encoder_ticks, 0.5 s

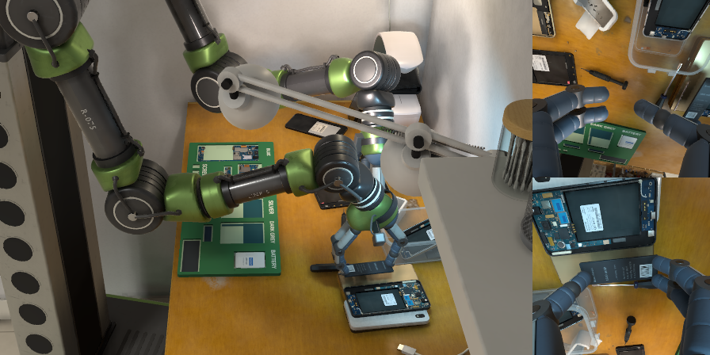R joints -10 11 99 7 -70 170, 582 -122 62, -1 0 -100, -94 -34 1, 70, tips 0 -44 145, 12 43 147, -12 43 147. L joints -16 20 95 31 -91 139, 559 22 112, -11 0 -99, 40 -92 -4, 25, tips 0 22 129, 12 -21 131, -12 -20 130. Torso joints 578. Base. Camera 624 -1255 1054, -16 80 -58, 98 20 0
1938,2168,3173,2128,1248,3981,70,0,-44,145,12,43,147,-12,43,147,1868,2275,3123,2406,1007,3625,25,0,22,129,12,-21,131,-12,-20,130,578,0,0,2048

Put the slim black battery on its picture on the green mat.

1964,2098,3266,2206,1279,3898,55,0,-35,145,12,35,146,-12,36,146,1863,2272,3128,2402,1012,3626,26,0,22,129,12,-20,130,-12,-21,130,578,0,0,2048
